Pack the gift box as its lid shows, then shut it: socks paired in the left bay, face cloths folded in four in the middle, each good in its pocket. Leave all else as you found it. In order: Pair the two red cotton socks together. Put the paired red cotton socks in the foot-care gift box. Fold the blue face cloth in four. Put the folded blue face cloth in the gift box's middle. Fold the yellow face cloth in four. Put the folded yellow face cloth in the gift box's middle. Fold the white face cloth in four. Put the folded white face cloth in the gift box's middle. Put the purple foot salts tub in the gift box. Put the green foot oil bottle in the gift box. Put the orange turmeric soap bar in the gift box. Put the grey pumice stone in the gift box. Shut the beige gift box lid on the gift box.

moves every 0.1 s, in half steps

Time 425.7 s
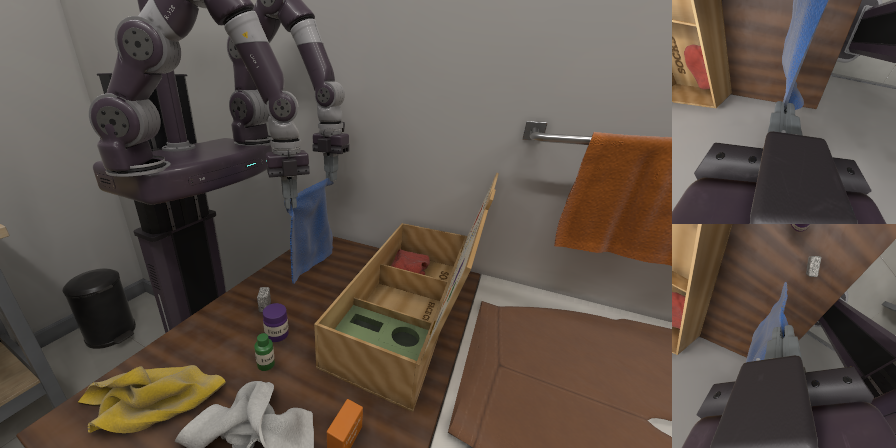C523 R468564438500600500403500474005e432447435 L494560481500600500413500550003e461443498

R500524500501500502500 L497522499
R502530499 L501528497
R504532495 L504532495
R508530494 L508530494
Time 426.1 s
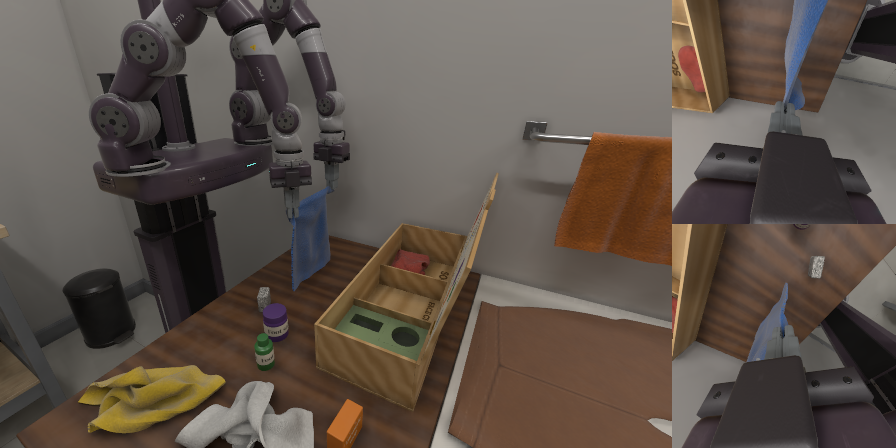C523 R469571437499600500403499474005e437451435 L494567481500600500413500550003e465447496

R511526492 L513526491
R515526490 L513524491
R517524489 L517522489
R516524487 L519522488
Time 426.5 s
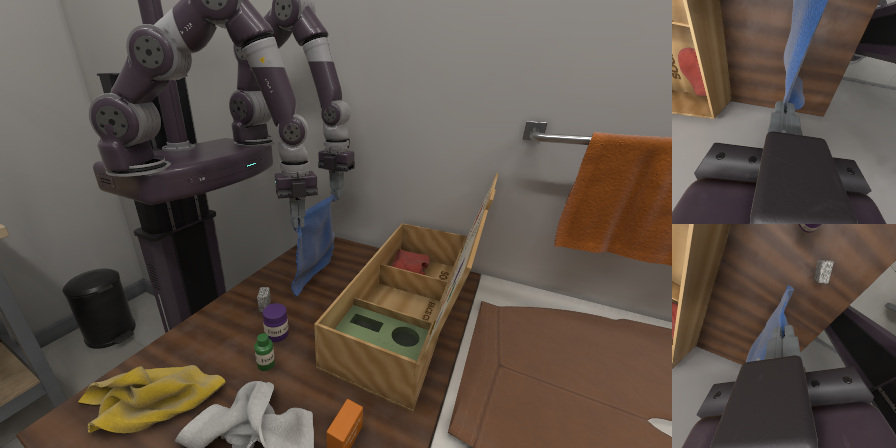C523 R473577435499600500403499474005e442456434 L498573479500600500413500550003e470451493

R519522488 L520522487
R519522488 L519522488
R519522488 L519522488
R518522486 L519522488
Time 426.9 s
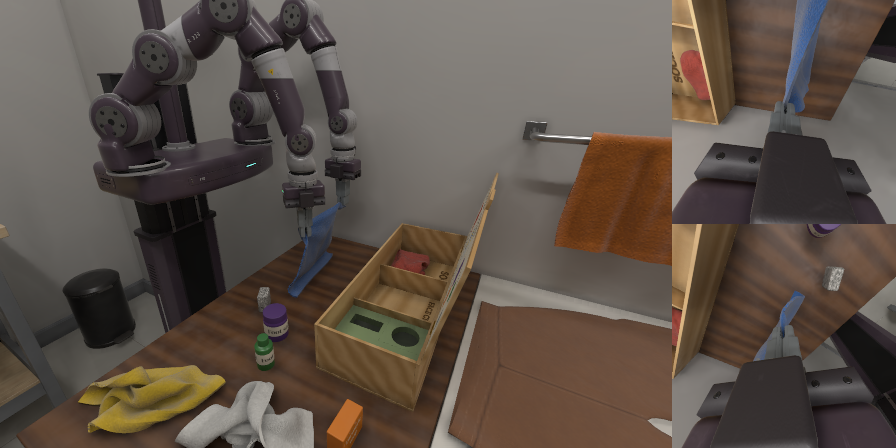C523 R477581433499600500403499474005e447462432 L502577476500600500413500550003e475456490

R519522485 L520520487
R520522487 L520520487
R519520488 L520520487
R519520488 L519520488
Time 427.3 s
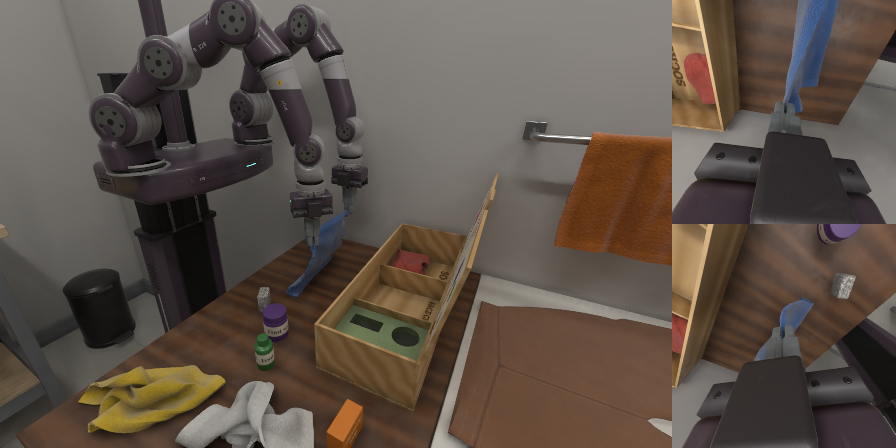C523 R482587430499600500403499474005e451467431 L507583473500600500413500550003e480461487

R518520486 L518520486
R520520487 L519520485
R520520487 L520520487
R520522487 L520520487
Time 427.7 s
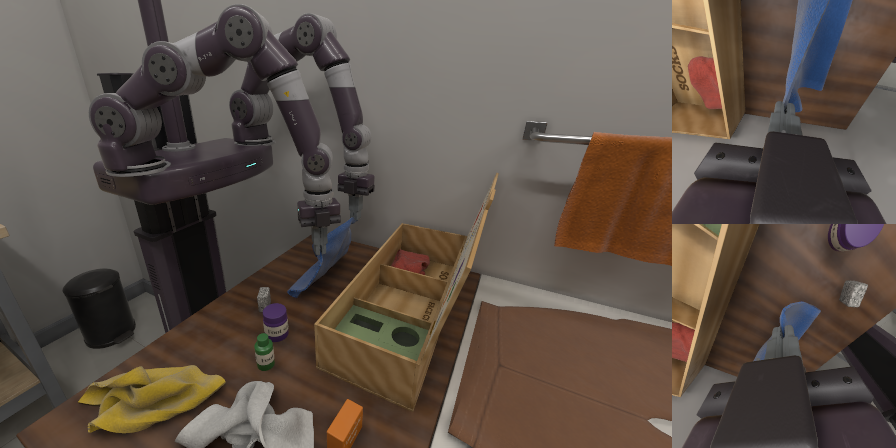C523 R487591427499600500403499474005e454472429 L512587471500600500413500550003e484466485

R518522486 L520520487
R518520486 L520520487
R519520488 L519520488
R519520488 L519518488
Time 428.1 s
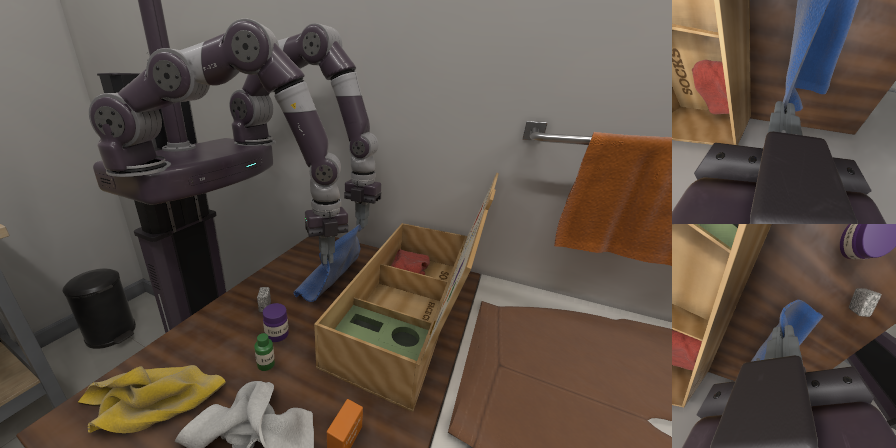C523 R491596425499600500403499474005e457478427 L516592468500600500413500550003e487472483

R515516490 L513514491
R508510494 L508510494
hold
R499498498
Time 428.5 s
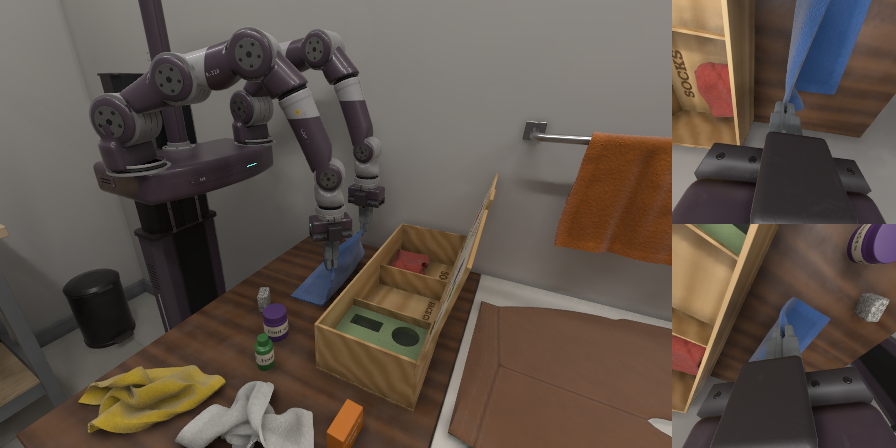C523 R493598423499600500403499474005e458481426 L518594467500600500413500550003e489475482

L498496501
L498498501
hold
hold
hold
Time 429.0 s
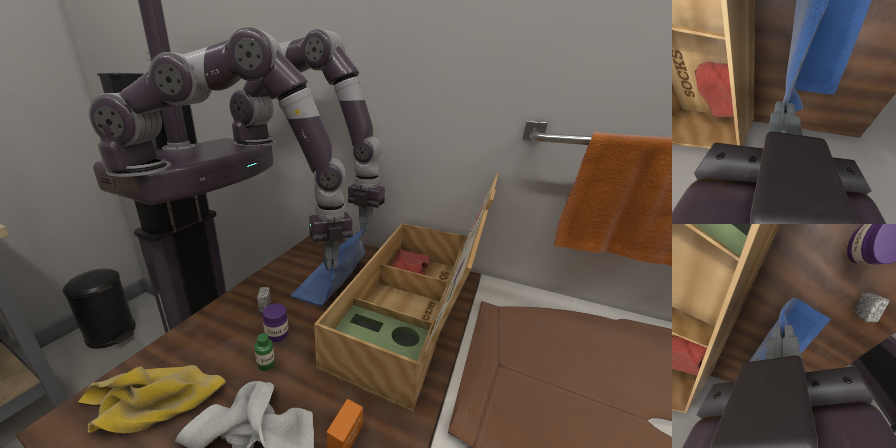C523 R493598423499600500403499474005e458481426 L519594467500600500413500550003e489475482

hold
R488504504 L485502506
R480508508 L471508513
R470514511499498498500 L456516519
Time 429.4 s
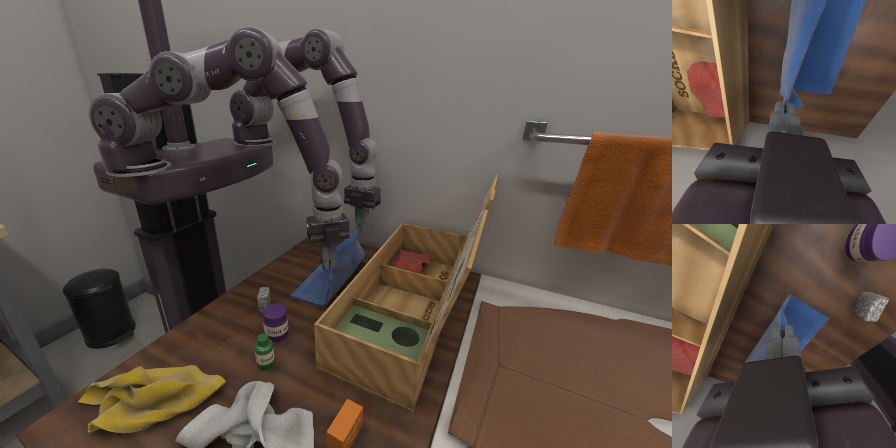C523 R491600424500600500403500474005e458481426 L515596468500600500413500550003e488474482

R464522512 L449522522
R462530513 L447530523
R464536514 L450536522
R468542512 L455542517
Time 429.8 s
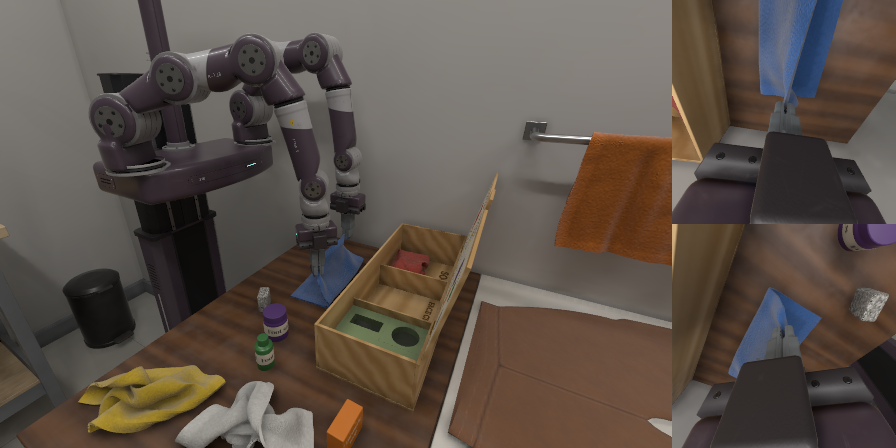C523 R484607427500600500404500473005e459484428 L505603473500600500413500550003e488477482

R472544510 L456546516
R475546509 L463550515
R475546509 L468552512
R482536505 L475542509
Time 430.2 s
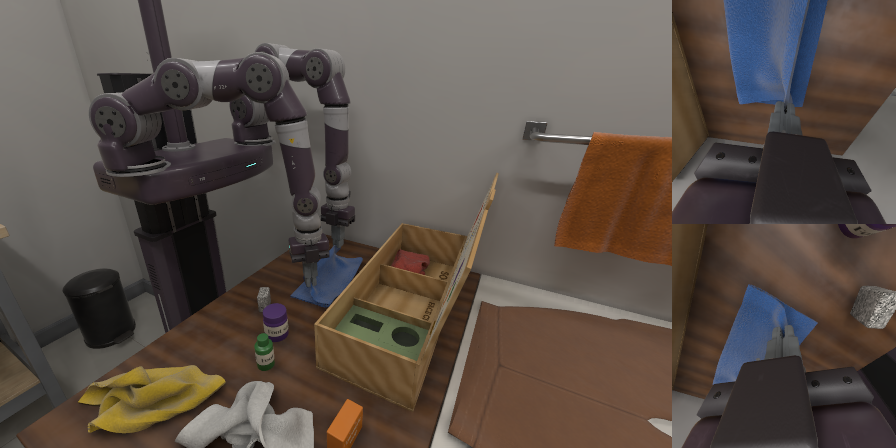C523 R479616429500600500404500473005e461491430 L497614476500600500413500550003e489485480

R486524503 L483528507
R492512502 L491512505
L495504503
hold
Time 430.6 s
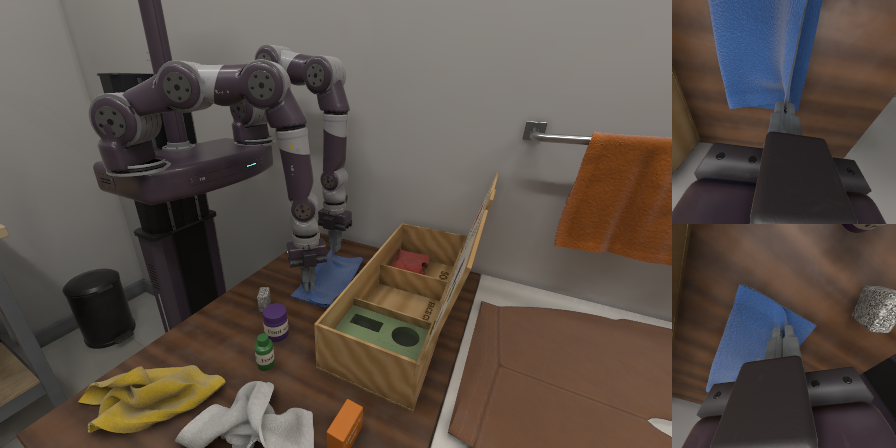C523 R478619429500600500404500473005e461494430 L496616477500600500413500550003e490489480

R497498499
hold
hold
R498502501 L497508499
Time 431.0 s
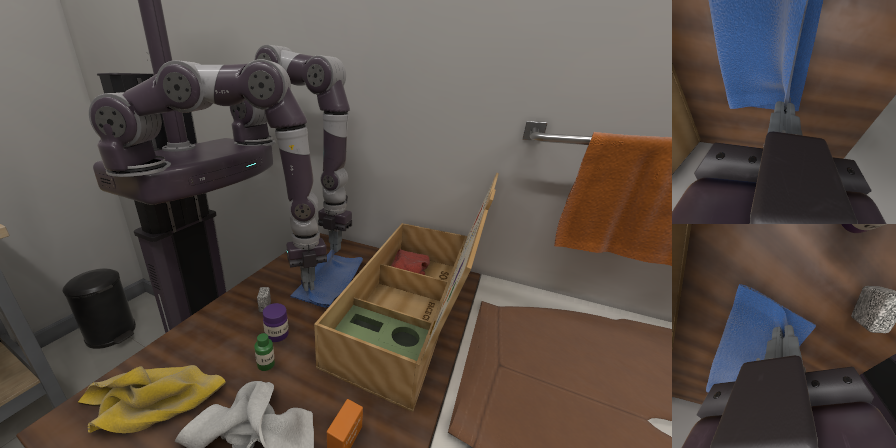C523 R478619429500600500404500473005e461494430 L496616477500600500413500550003e490489480

R498506501502500499500 L497518499500502500500
R498510501 L500522500
R498510501 L500520500
R498506501500500500500 L498512501
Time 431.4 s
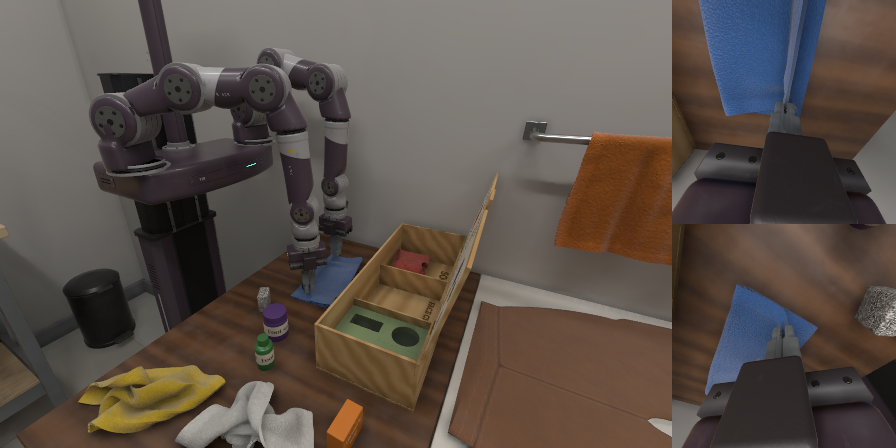C523 R478621430500600501404501474005e462496430 L496621477500600500414500550003e491493479

hold
hold
R493498499500500500510 L495498503500500500510
R487498498500500500519 L493498504500500500516
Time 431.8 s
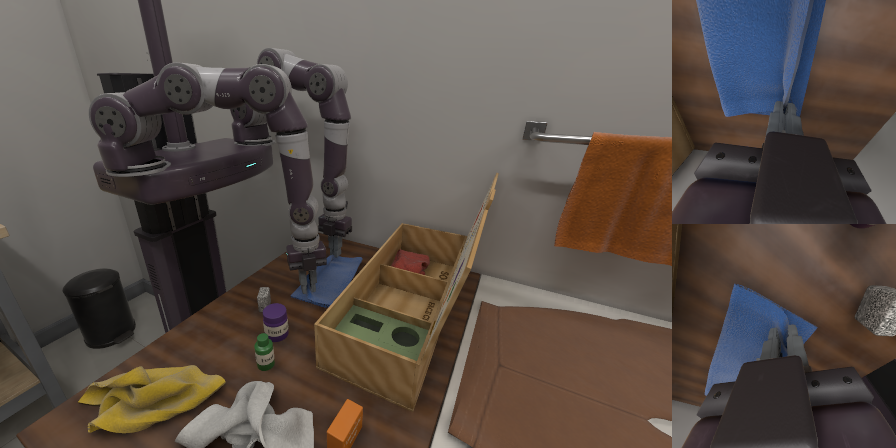C523 R477621430500600501403500474023e462496430 L496621477500600500414500550017e491494479

R485498497 L490498503
R486498496500500500510 L490498503500500500508
R486500496 L489498506
R487500498 L491498505500500500507
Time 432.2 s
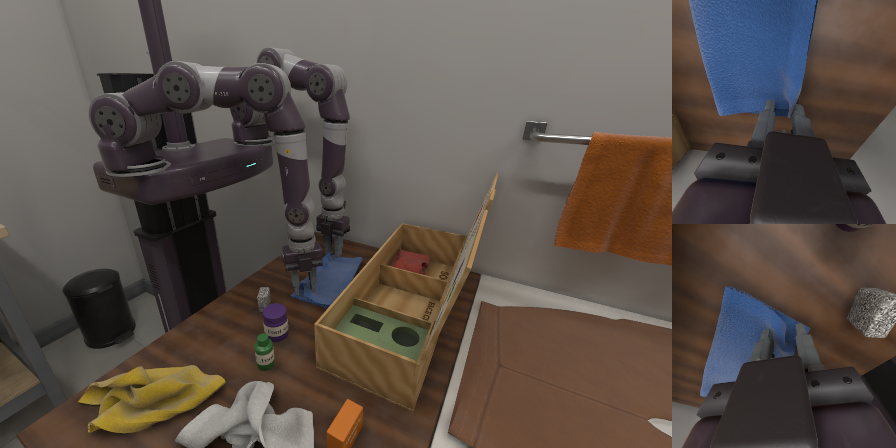C523 R475621429500600501403500474034e461496429 L494621478500600500414500550033e491494479

R490498498 L491498505
L489500506
hold
L496498500
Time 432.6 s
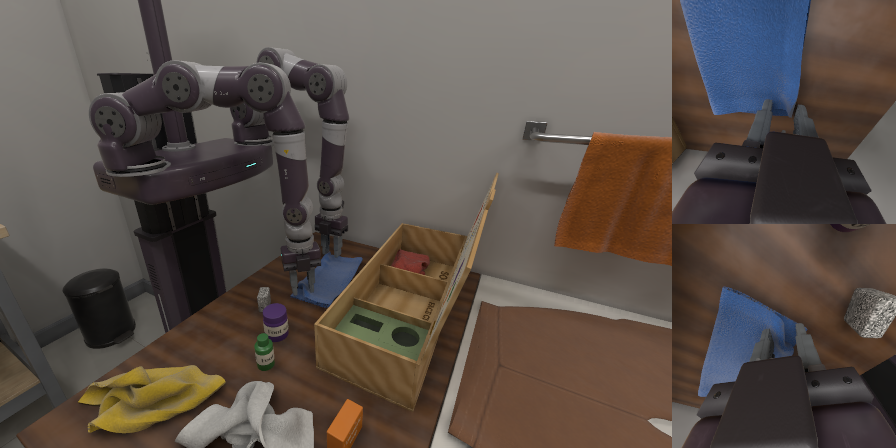C523 R474621429500600501403500474034e461496429 L493621479500600500414500550034e491494479

hold
hold
R497480499 L497482499500500500504
R496462500500500500503 L497466499500498500507
R491454500 L498458496500488500500
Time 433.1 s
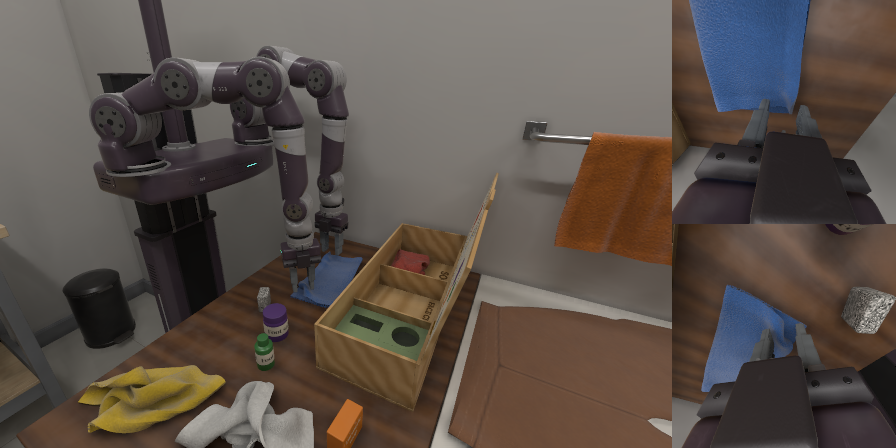C523 R474617429500600501403500474037e460492429 L493618478500600500413500550041e490490480

R487458498498500501500 L499462494502478499500
R489466497 L500468491500470500500
R491478496 L503474489500466500503
R491482496 L503478489500464500500
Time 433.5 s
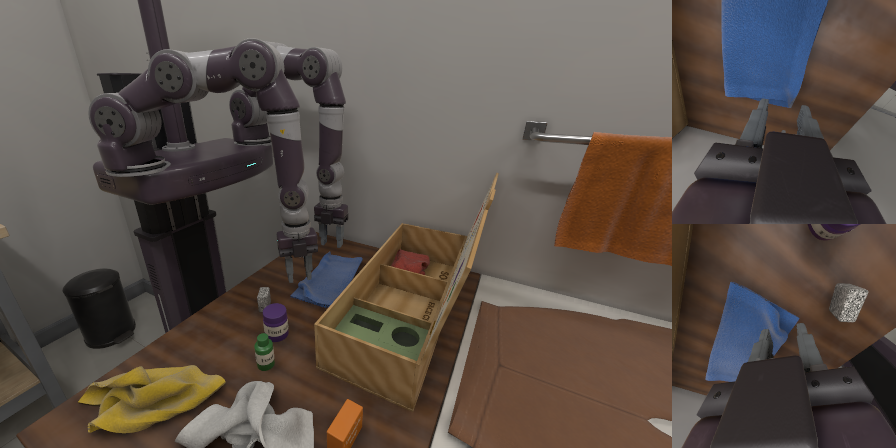C523 R472611428500600500403500474037e458485429 L493611477500600500405500532044e487484480

R491482496 L501478488500462500500
R491482496 L501478488500464500500
R491482496 L502478490500464500503
R491484496 L502480490500464500500
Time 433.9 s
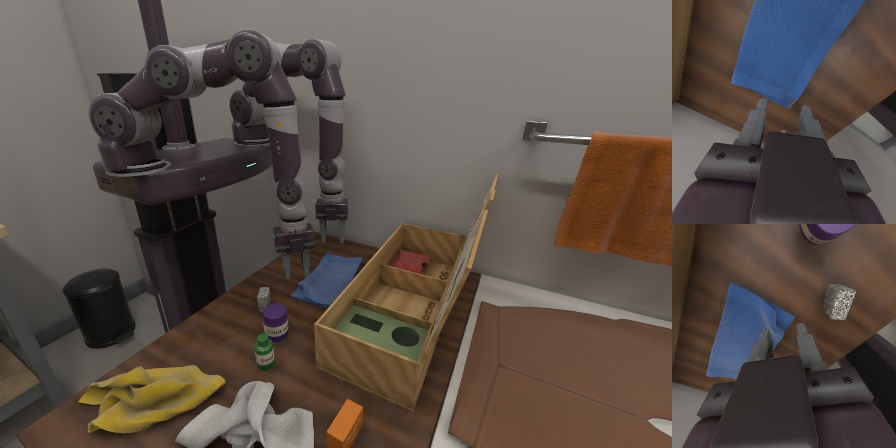C523 R471607427500600500403500474037e457482428 L494607474500600500400500505047e487480478

R491482496 L502480490500464500500
R489482497 L501480488500464500500
R489482497 L501478488498464501503
R489482497 L501478488498464501500
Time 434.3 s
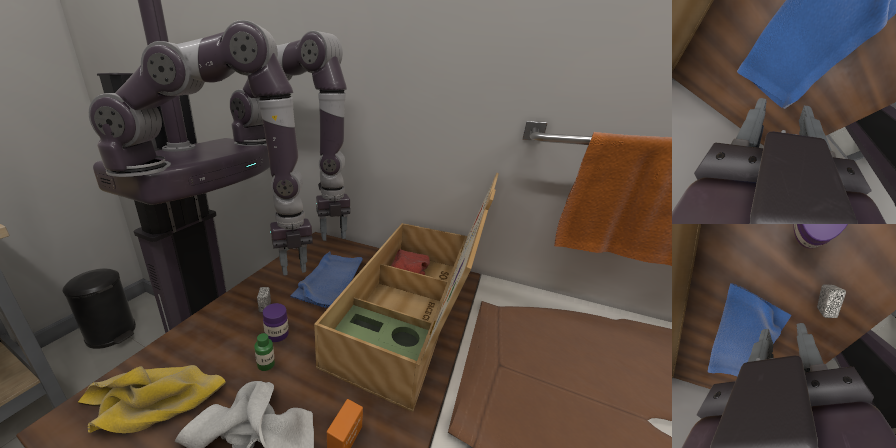C523 R469604426500600500403500474037e455478427 L495603472500600500402500479050e487476476

R489484497 L502480490500464500500
R494486497 L501484493500472500500
R495490498 L500490496500482500500
L499494498500490500500
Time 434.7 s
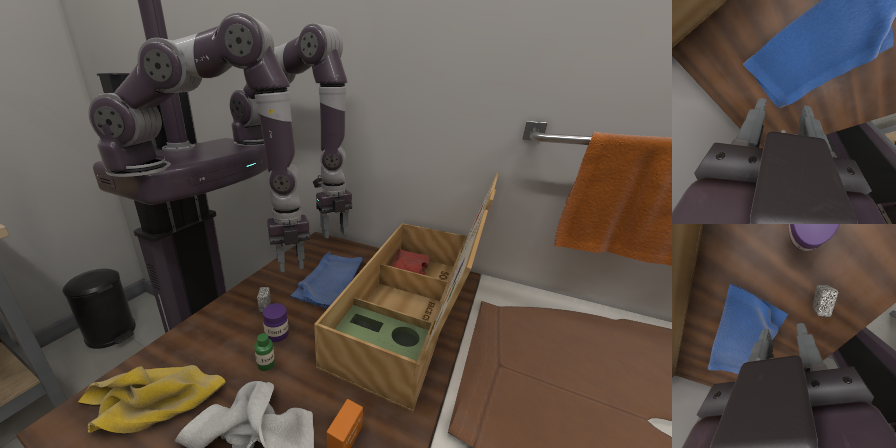C523 R468601426500600500403500474037e454475427 L496600470500600500409500459050e488473475

hold
hold
hold
B502496500
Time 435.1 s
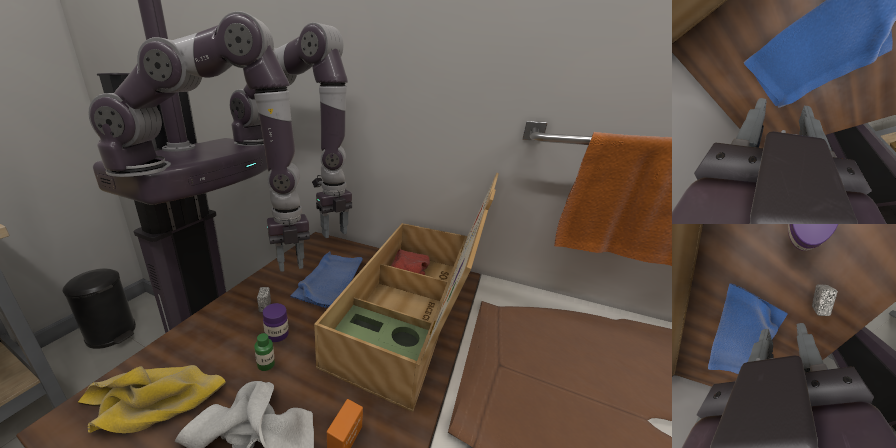C523 R468601426500600500403500474037e454475427 L496600470500600500410500457050e488473475

B506485500
B510472500
B512465500
R494500489 B511470500
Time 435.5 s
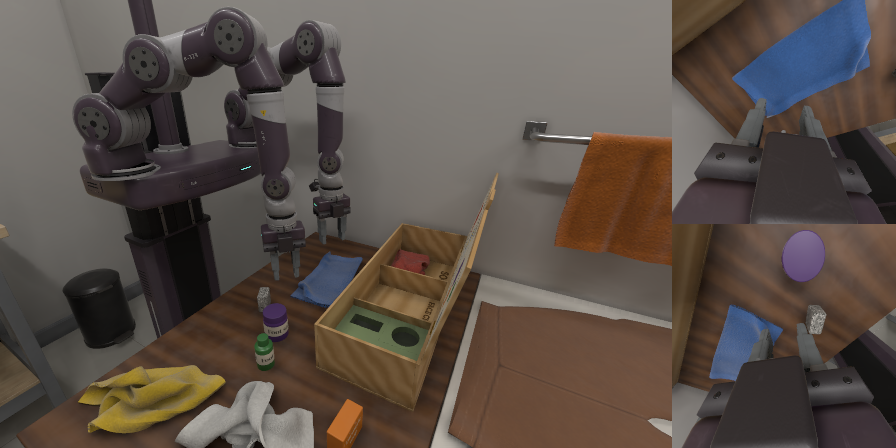C523 R466601416500600500403500474037e452475416 L494600460500600500410500457050e486473464

B506484500
hold
R503494519497500499500
R502496512
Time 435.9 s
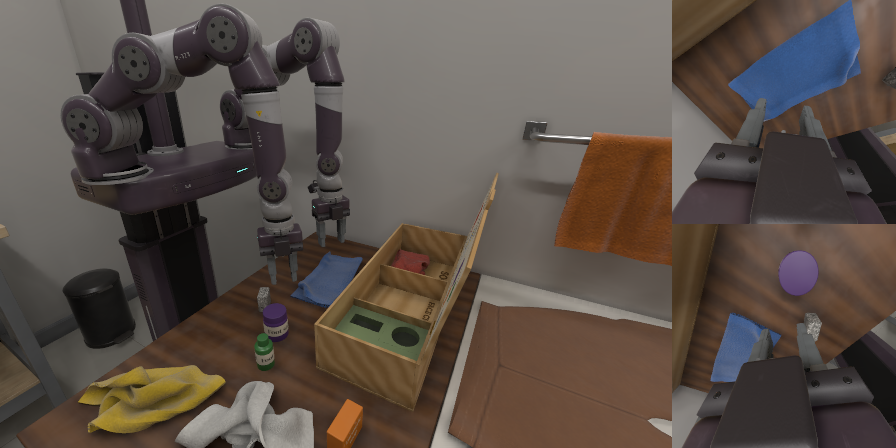C523 R465600412500600499403500474037e451475413 L493599457500600500410500457050e485472461

hold
hold
R496500493
hold
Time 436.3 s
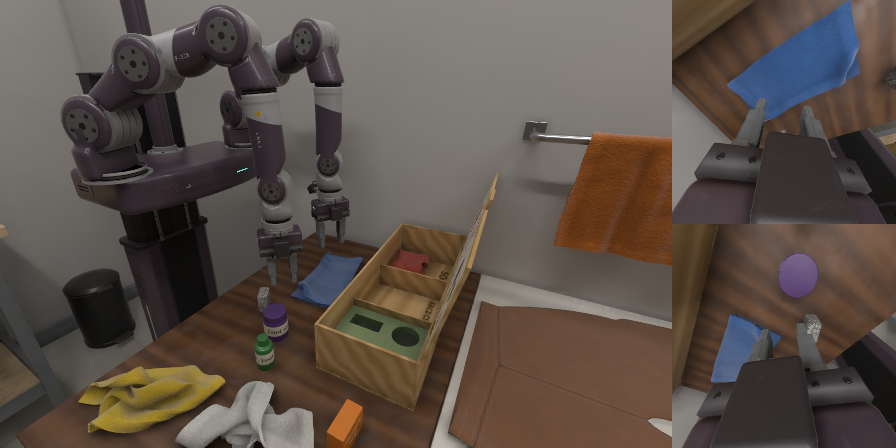C523 R465601411500600500403500474037e452475412 L493600455500600501410500457050e485473460

hold
R490494498500502500500 L498502501500492500500
R481492490500506500500 L497506495500484500500
R472488481500508500500 L493512488500474500500
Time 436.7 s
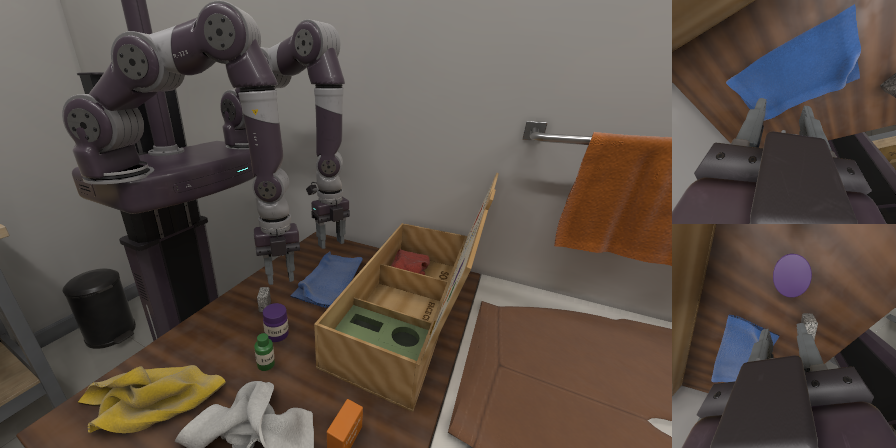C523 R463600410500600500403500477037e451474411 L493601455500600500413500451050e486473460

R466486477500510500500 L494512485500468500500
R465484476500510500500 L497512486497466499500
R464484478500510500500 L498514488497466499500
R464484478500512500500 L496514488498466501500
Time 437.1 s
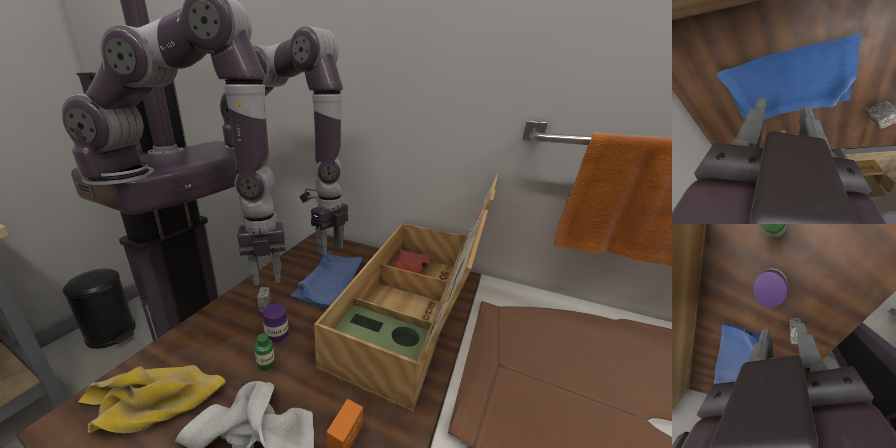C523 R456597405500600500401500484037e448471407 L493604452500600500428500431050e485477458

R463484477498512501500 L496516488500466500500
R458482472498512501500 L498518488500470500500
R453482466500514500500 L499520489499472498500
R446484465500516500500 L496522493500474500500
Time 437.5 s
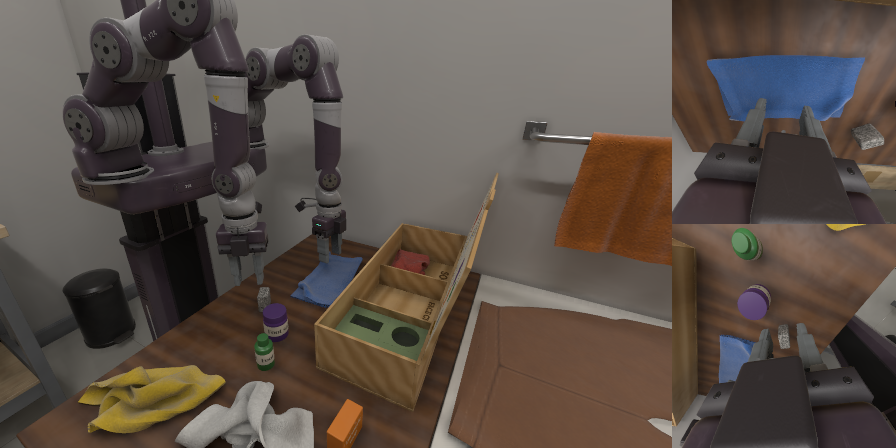C523 R447593399501600500400501494037e444467401 L493608450500600500445500416050e485481455

R443488464500518500500 L497524495500476500500
R441492461499518503500 L498524496498480501500
R438496460499520503500 L500524496497482499500
R436496459498520501500 L499526498
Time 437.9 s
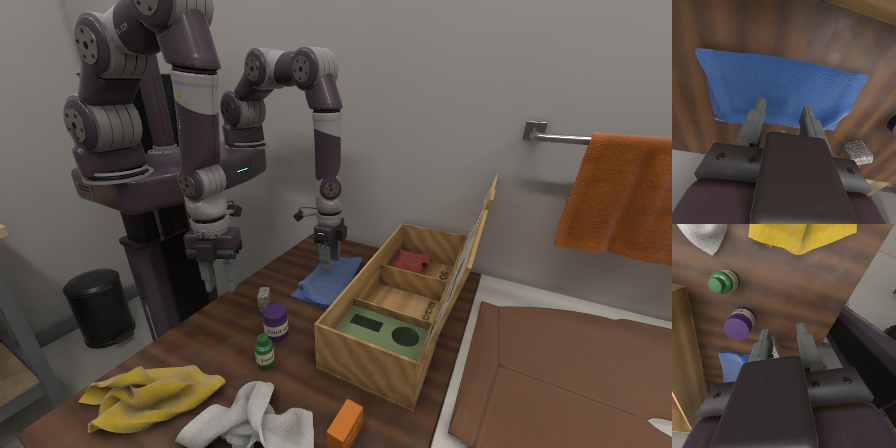C523 R435592391500600500400500508037e438465391 L492614449500600499458500409050e485486455

R435498457500520500500 L499528498
R434498456500522500500 L498528501500500500500
R435500457498522501500 L498528501
R448500466498516501500 L500522500
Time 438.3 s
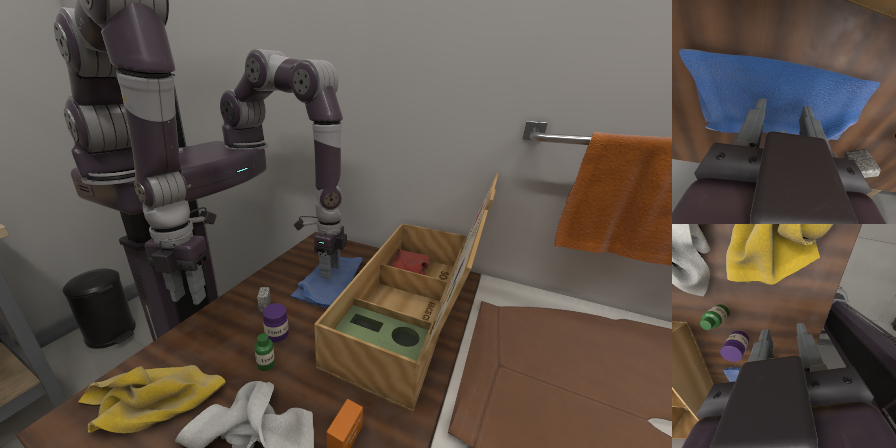C523 R422592382501600500403501523037e428465377 L492620449500600500458500409050e485493454

R466498477498510501500 L498514501
R481498490 L501506502
hold
hold
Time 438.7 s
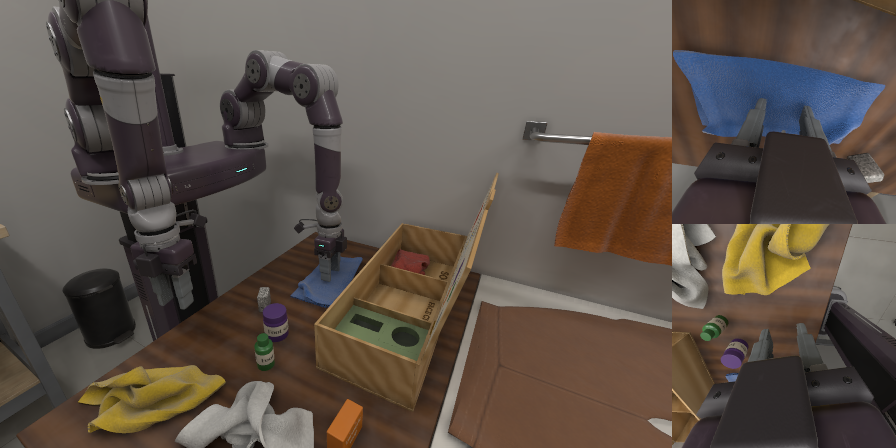C523 R418592379500600500403500525037e424465373 L492622449500600500458500409050e485495455

hold
hold
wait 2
R499498503
hold
